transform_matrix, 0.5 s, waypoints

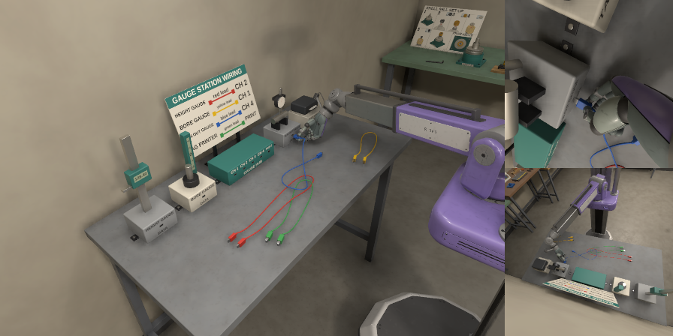R 797 -153 903, 36 91 -19, 9 -24 -97, 1, tips 19 54 114, 21 75 124, 3 66 125, -8 25 74, -19 28 73. Base. Camera 24 987 1720, 56 -59 -58, -76 -65 -6
matrix: 0.928 0.093 0.361 0.797 -0.331 -0.243 0.912 -0.153 0.172 -0.966 -0.194 0.903; gripper: 0.001; thumb: 0.019 0.054 0.114; index: 0.021 0.075 0.124; middle: 0.003 0.066 0.125; ring: -0.008 0.025 0.074; little: -0.019 0.028 0.073
base: 0.000 0.000 0.000

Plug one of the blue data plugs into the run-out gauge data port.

matrix: 0.928 0.093 0.362 0.802 -0.331 -0.243 0.912 -0.153 0.172 -0.966 -0.194 0.904; gripper: 0.000; thumb: 0.019 0.064 0.108; index: 0.021 0.065 0.122; middle: 0.004 0.058 0.122; ring: -0.008 0.026 0.077; little: -0.016 0.029 0.072
